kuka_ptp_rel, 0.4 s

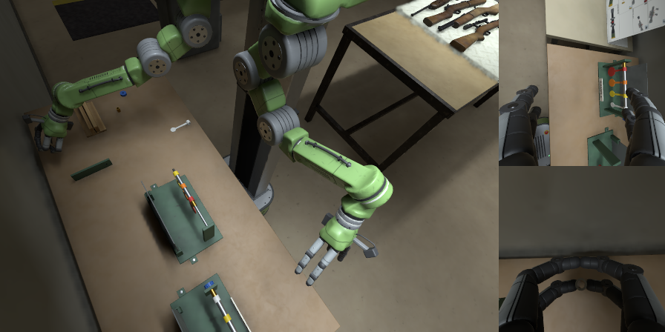R joints 15 4 41 37 22 -46 87, 683 -326 71, 66 -6 -74, -9 -100 0, 0, tips 19 -8 130, 18 5 130, -18 12 130, -18 -14 130. L joints 85 -38 79 76 65 -119 138, 218 588 261, 43 27 -86, 90 -13 41, 126, tips 18 74 147, 18 -74 147, -18 -74 147, -18 74 147. Torso joints 840. Base. Camera 507 512 948, -40 -33 -86, -77 62 12

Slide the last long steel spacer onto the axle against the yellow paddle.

R: PTP_REL {A1 0.40, A2 -12.42, A3 6.62, A4 8.47, A5 12.85, A6 -1.43, A7 0.07}
R: SET_thumb({thumb_x 0.0, thumb_y -1.0, thumb_z 0.1})
